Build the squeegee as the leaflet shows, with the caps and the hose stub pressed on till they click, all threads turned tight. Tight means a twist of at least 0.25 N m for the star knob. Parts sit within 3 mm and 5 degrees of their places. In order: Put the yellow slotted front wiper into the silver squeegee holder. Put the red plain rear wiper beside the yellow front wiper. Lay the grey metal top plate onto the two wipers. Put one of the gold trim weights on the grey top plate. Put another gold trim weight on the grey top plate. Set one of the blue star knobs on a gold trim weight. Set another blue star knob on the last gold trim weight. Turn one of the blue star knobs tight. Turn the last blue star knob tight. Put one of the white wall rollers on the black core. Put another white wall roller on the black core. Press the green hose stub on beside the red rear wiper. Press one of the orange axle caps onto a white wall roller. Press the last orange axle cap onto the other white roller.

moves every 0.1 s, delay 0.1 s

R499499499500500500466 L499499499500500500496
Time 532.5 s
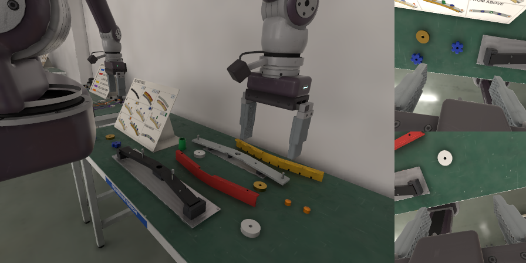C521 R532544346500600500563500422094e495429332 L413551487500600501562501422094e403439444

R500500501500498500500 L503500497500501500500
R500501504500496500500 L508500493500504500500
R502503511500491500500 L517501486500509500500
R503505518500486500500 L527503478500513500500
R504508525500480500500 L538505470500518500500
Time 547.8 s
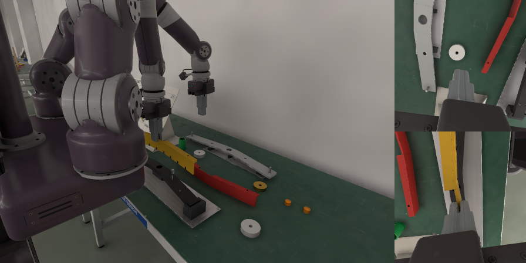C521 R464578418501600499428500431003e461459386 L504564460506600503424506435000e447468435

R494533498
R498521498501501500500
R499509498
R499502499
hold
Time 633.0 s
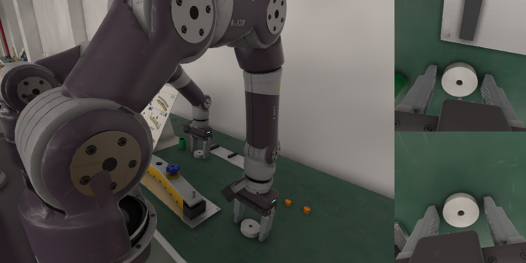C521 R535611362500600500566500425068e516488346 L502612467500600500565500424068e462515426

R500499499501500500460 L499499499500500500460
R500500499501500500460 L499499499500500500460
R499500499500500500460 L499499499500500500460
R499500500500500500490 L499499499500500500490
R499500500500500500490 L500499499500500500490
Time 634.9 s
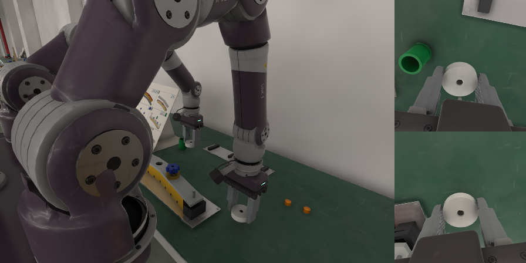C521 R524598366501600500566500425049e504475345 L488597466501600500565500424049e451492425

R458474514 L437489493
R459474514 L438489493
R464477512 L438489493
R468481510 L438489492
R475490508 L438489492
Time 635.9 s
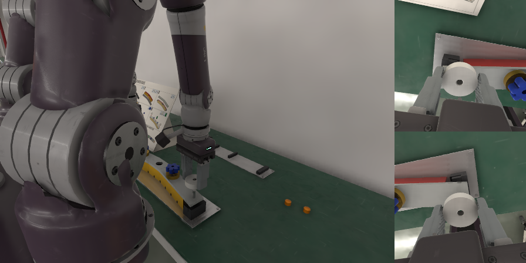C521 R497586376500600500566500425049e486467346 L429587460501600500565499424049e419471423

L490497498
hold
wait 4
R500499498
hold
hold
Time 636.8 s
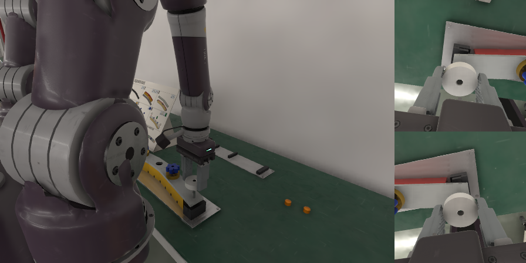C521 R498586376500600500566500425049e486467346 L425587460500600500565500424049e417471422

hold
R500504499 L499503496
R499507498 L498506494
R499509498 L498508495
R499508499 L499507498
R500507499 L500506499
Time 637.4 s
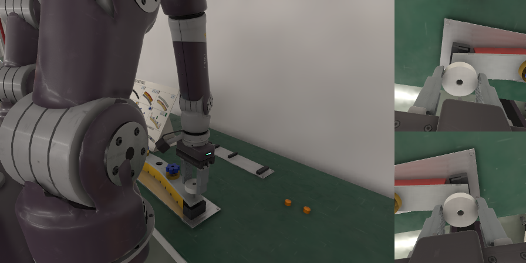C521 R497590376500600500566500425049e487469348 L424590458500600499565500424049e417472424

R500505499 L501505499
R500505498 L500505499
R500506499 L500505499
L500503499
hold
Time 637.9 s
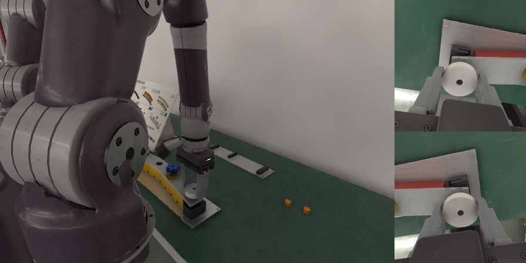C521 R497593376500600500566500425049e487471350 L425593458500600500565500424049e418475425

R500499498
hold
hold
hold
R500503499 L500503499
R500506499 L499507499
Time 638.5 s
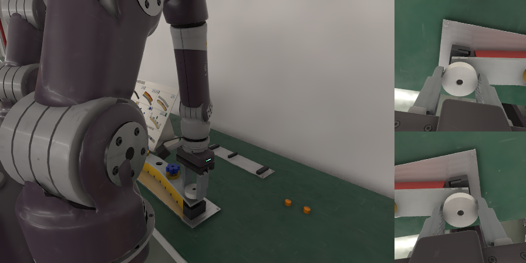C521 R497593376500600500566500425049e488472350 L425594458500600500565500424049e418475425

R500508499 L499508499
R500508499 L500507499
R500505499 L500504499
R500501499500500500515 L500501499501500500515
hold
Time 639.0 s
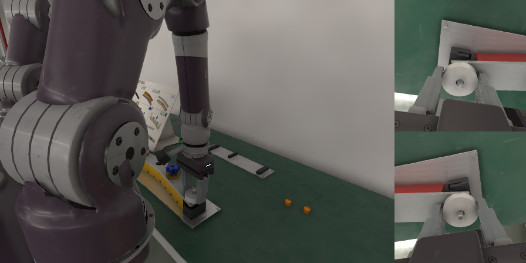C521 R497596376500600500566500425060e488474352 L424597458500600500565500424064e418477427

hold
hold
R500498498 L500498499
R500493498 L500494499
R502486499 L501488499500499500500
R509478500 L504479500500498500500
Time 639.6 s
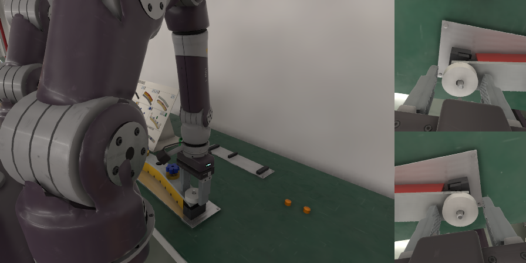C521 R498595376500600500566500425064e488472351 L425596459500600500565500424064e418476426

R519474500 L509473501500495500500
R535481501 L518475503500491500500
R549493502500500500472 L528481506499486500500
R559502503 L540491511499481500500
R563507504500500499500 L548498514500476500488
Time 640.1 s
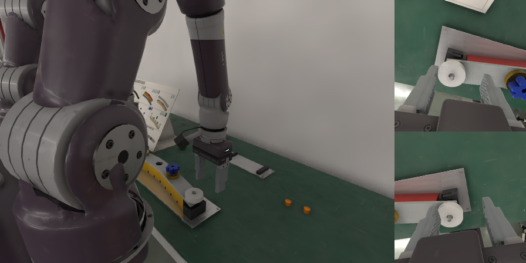C521 R514587376499600500566501425038e498470346 L434585461500600500577500436064e423471422

R564510504 L552501514500474500500
R564510503 L553501513500473499500
R564509502 L553500513500473499500
R564509503 L553501514501473499500
R564510503 L553501514501474499500
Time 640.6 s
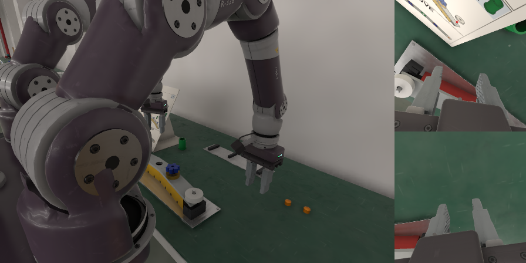C521 R547591378499600500566501425036e516483346 L461586469499600499598501479052e438480426

R563510503 L551503514501475499500
R557509503 L543507512501478498500
R549507503 L533511509501483498500
R534505502 L519511505501490499500
R520503500 L507510502
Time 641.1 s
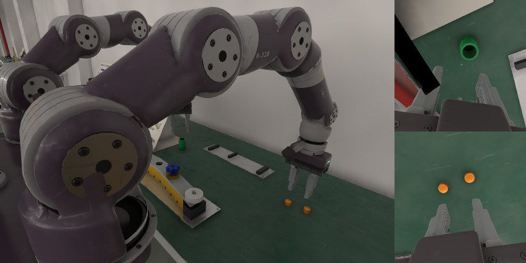C521 R577596380499600500566500425036e530501346 L483589475500600501599500517052e449492428

R509501500 L501506500500499499500
hold
hold
hold
hold
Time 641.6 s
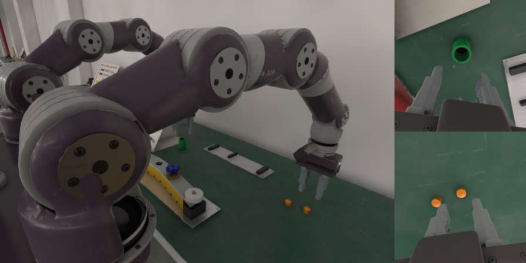C521 R580596380500600500566500425036e531504345 L484592475501600500598499519052e450494429

hold
R499499500
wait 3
L498503504502500500500
L497508509504500501500
L496517513506500502500
L496525514506500502500
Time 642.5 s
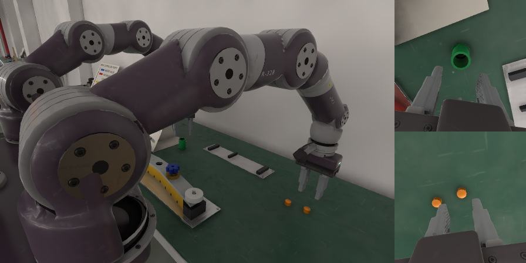C521 R580596380500600500566500425036e531504346 L483595479499600505598500519052e450497430

L497529509504500501500
L498528503
L499522500
L499515499
L499508499
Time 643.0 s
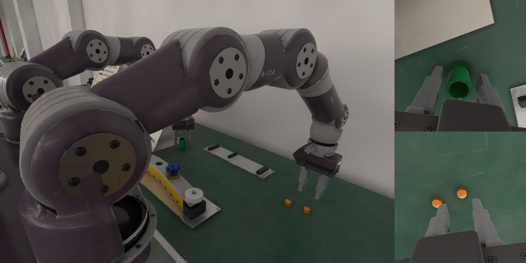C521 R580596380500600500566500425036e531504346 L483608481498600508598500519052e452507432

hold
hold
L500499499501500500460
L500499499501500500460
L499499499500500500460
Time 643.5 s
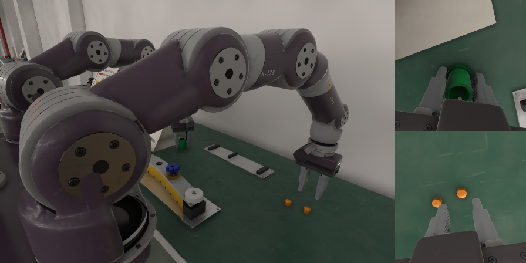C521 R580596380500600500566500425036e531504346 L483609481498600509598500519031e452507432

L499499499
hold
hold
L499492497
L498485493500503500500
L494477480500510500500
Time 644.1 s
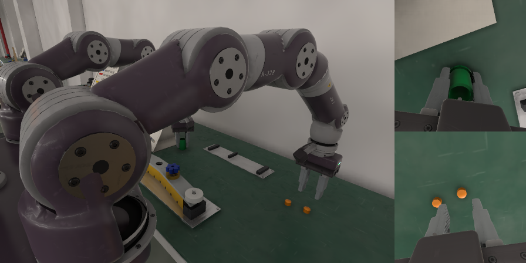C521 R580596380500600500566500425036e531504346 L483607481498600509598500518031e451504432

L489474466500517500500
L484474451500524500500
L482477441499529500500
R499499499 L481479437499532501500
L480480436499532501500
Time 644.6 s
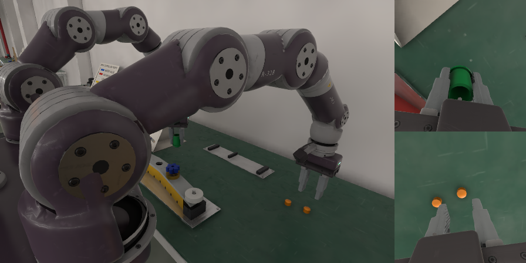C521 R580596380500600500566500425036e531504346 L476595459503599510598499479031e446481418

L480481437499532501500
L481482438499531501500
L482486445498528501500
L485493454498524501500
L490502470499516500500
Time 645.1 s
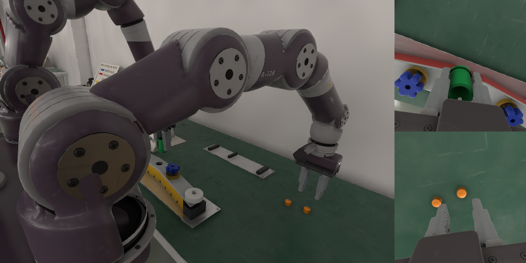C521 R580596380500600500566500425036e531504346 L467587429506600508573500432031e440467402

L495508485499508500500
L498507495
hold
hold
hold
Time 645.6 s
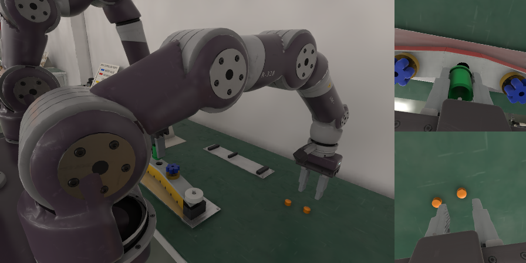C521 R580597380500600500566500425036e531504346 L466589423507600506565500424031e441468401

R499505499 L500501498
R500513499 L502503498
R500525498 L502505499
R501532498 L502505499
R500529498 L501506499
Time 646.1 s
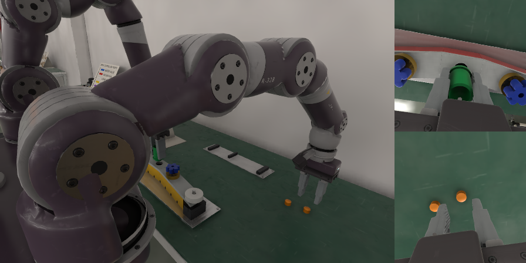C521 R580604380500600500566500425036e532511346 L466591423507600506565500424031e442469402

R499519499 L500506499
R499508500 L499506499
L499505500
L499505500
L499505500
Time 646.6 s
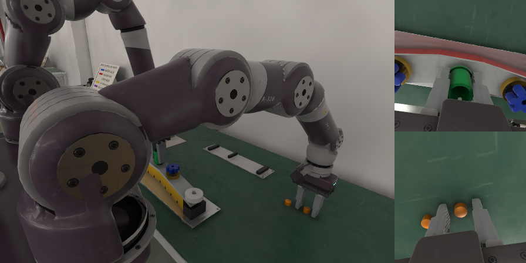C521 R581611380500600500566500425036e533516347 L467594422507600506565500424031e444472403

L499503499
L499501499
hold
R499499499500500500464
hold
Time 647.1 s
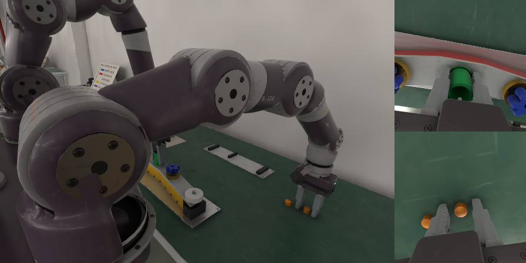C521 R581611380500600500566500425036e533516347 L467596422507600506565500424031e444472403

hold
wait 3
L499503499
L499506499
L499508499
L499510499
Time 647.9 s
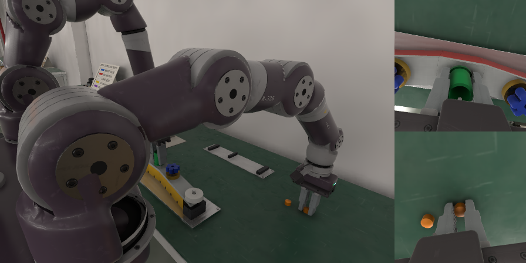C521 R580611379500600500566500425017e533516347 L467596422507600506566500424031e445473404

hold
hold
hold
hold
L499505499
L499502499
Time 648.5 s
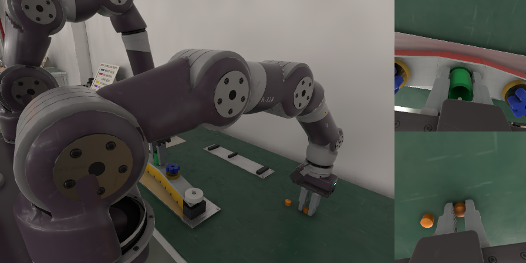C521 R581611379500600500566500425017e533516347 L467596423507600506566500425031e445473404

L499499499
L499497499
L499496499
hold
hold
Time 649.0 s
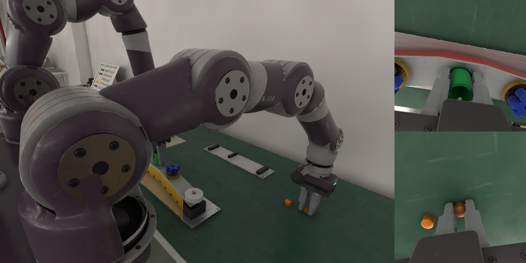C521 R581611380500600500566500425017e533516346 L467596423507600506566500424031e444473403

L499498499
R499499499 L499499499
hold
L499499499500500500517
hold
hold
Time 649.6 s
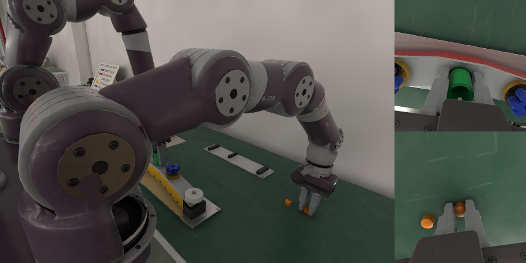C521 R581611380500600500566500425017e533516347 L467596422507600506566500425047e445473403

L499500499
L499499499
R499496499 L499493499
R499492499 L499485499
R499485499 L500473499
R499480499 L501464498
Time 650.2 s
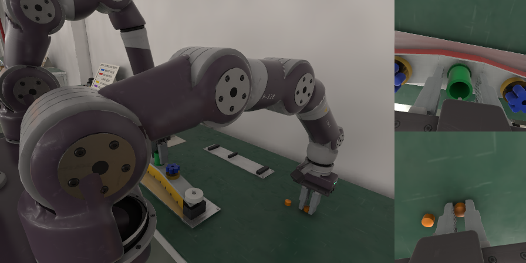C521 R581609380500600500566500425017e532513346 L467592422507600506566500424048e441468401

R499476500 L502464497
R499478499 L505471496500500500488
R499483500 L511485493
R499489500 L517497489
L527506482499501501500
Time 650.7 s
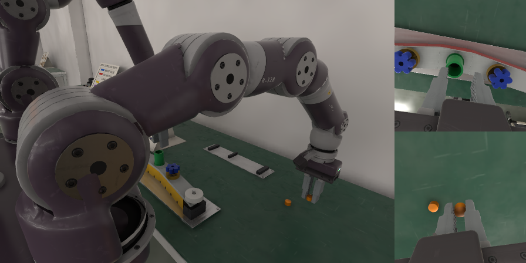C521 R581599380500600500566500425017e531506346 L470578420507600507566500424036e438461394

L537510476
L545513470498500501500
L550514466498500501500
L552514465498500502500
L553514465497500502500
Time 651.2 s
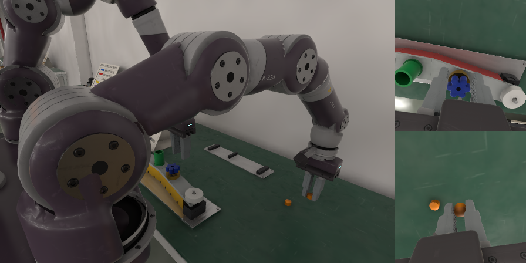C521 R581599380500600500566500425017e531506346 L492584406504600505565501424036e455470388

L552515465497500501500
L552515465497500501500
L552514466
L551514467498500500500
L546513470
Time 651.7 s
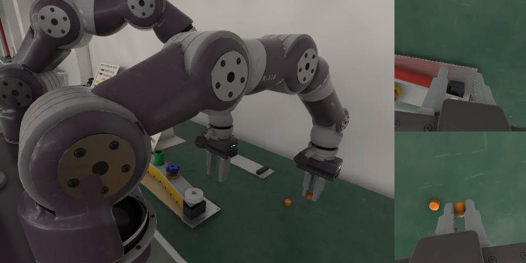C521 R581599380500600500566500425017e531506346 L520592389500600502566501424036e473487380

L539511474
L528507482
L517504489
L508502495
hold
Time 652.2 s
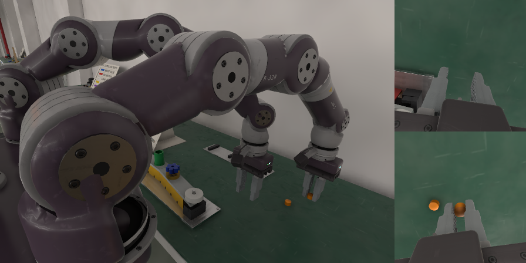C521 R581599380500600500566500425017e531506346 L535597379500600501566501424036e479498375

hold
hold
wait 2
R498498500 L498499501
hold
hold
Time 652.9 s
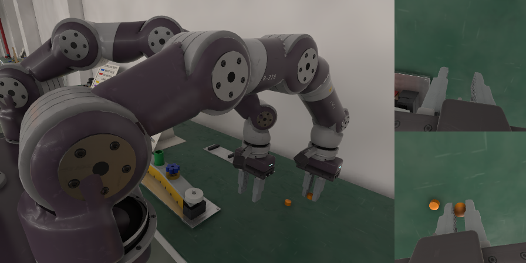C521 R581599380500600500566500425017e531506346 L536597379500600500566500424036e479498375

hold
B504498500
B514493500
B528487500
L503501501 B540481500
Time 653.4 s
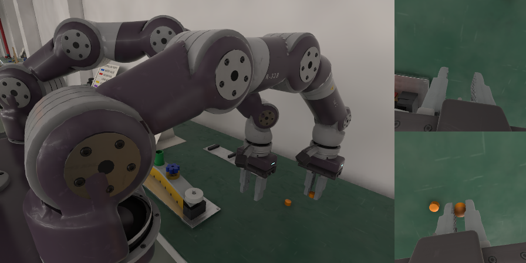C521 R585598381501600500566500425017e537506347 L540596380501600501566500424036e485498377

B548478500
B550477500
B546479500
B536483500
B523489500
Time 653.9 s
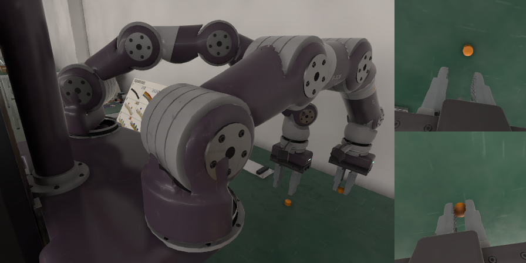C521 R612599389500600500566500425017e562505355 L567598388500600500566500424036e510498384

hold
hold
hold
hold
hold
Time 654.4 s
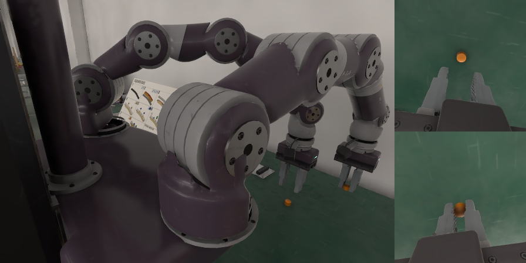C521 R613598389500600500566500425017e564505355 L568597388500600501566500424036e512498385

hold
hold
hold
hold
hold
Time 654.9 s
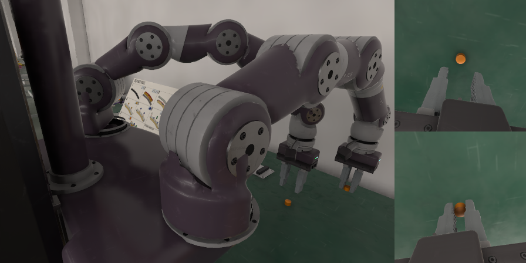C521 R613599389500600500566500425017e564505355 L569597388500600500566500424036e512498385

L500506501
L501513502
L501524503
L502532503
L501529502
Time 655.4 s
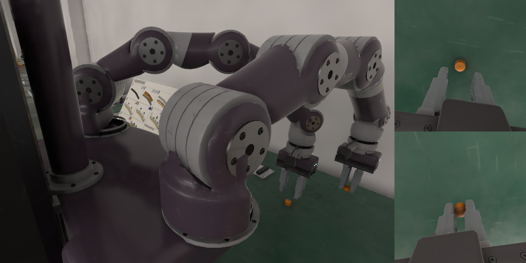C521 R614599389500600500566500425017e564506355 L570606389500600500566500424036e514506385

L500519501
L499509500
hold
hold
hold
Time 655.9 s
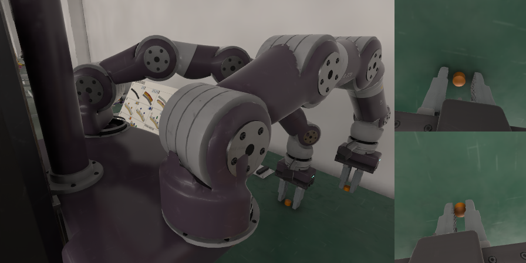C521 R614599389500600500566500425017e564506355 L570612389500600500566500424036e515511385

L498499500500500500464
hold
hold
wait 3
L497496503
L493492507
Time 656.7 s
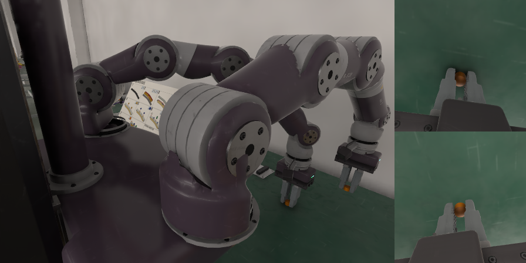C521 R614599389500600500566500425017e564506355 L570612390500600500565500424017e515510386

L488485513
L483480517
L481477519
L481478520
L486482515
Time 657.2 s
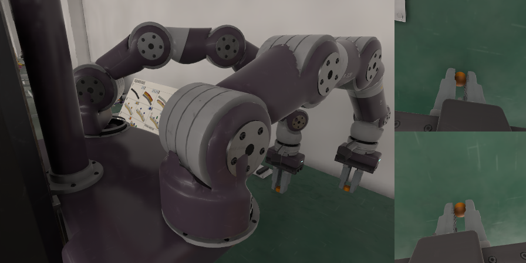C521 R614599389500600500566500425017e564506355 L562602398501600500565500424017e511497391

L490489509
L495494504
hold
hold
hold
B497501500
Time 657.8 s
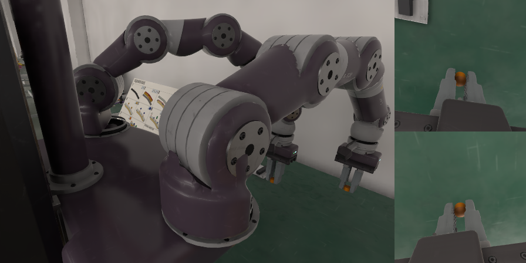C521 R614599389500600500566500425017e564506355 L560599401500600500565500424017e509495392

B487505500
B472510500
L495497499 B459515499
B450519499
B445521499
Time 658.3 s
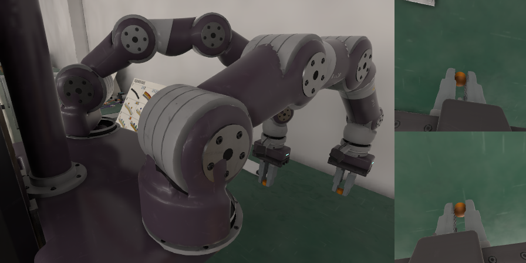C521 R601599384500600500566500425017e548504349 L548599396500600500565500424017e493494386

B445521500
B449519500
B458516500
B471511500
B486505500
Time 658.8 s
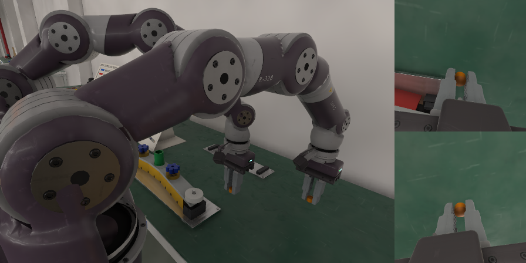C521 R575598374500600500566500425017e525506340 L522599386500600501565500424017e470495377

hold
hold
hold
hold
hold
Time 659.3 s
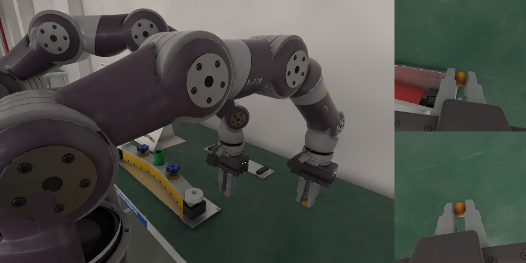C521 R574599374500600500566500425017e524506340 L521600386500600500565500424017e469495377

hold
hold
hold
hold
hold
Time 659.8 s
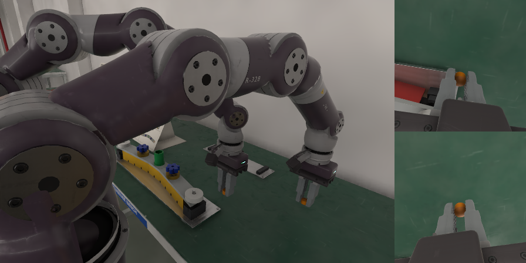C521 R574599374500600500566500425017e524506340 L521600385500600500565500424017e469495377

R495498500 L496498505
R491498500 L493498513
R484497500 L488497525
R477495500 L483496536
R468493500 L479494547
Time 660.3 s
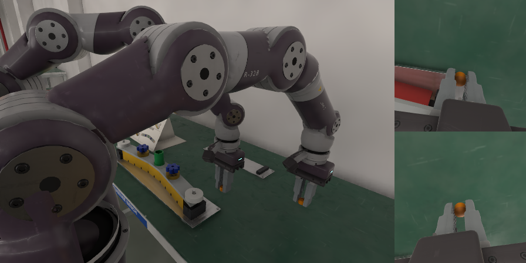C521 R570598374500600500566500425017e522500340 L517599393500600500565500424017e467492382

R462492501 L475493554
R458492501 L472493556
R455492500 L469494555
R453491500 L465493553
R453491500 L461493550
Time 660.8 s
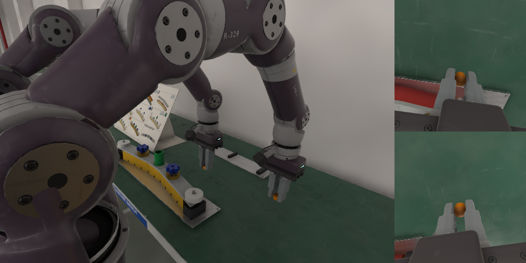C521 R549595374501600500566500425017e511486342 L504596421500600500565500424017e458488399

R454492500 L458493546
R454492500 L454493543
R454492500 L451493540
R453492500 L448493536
R453492500 L445493532
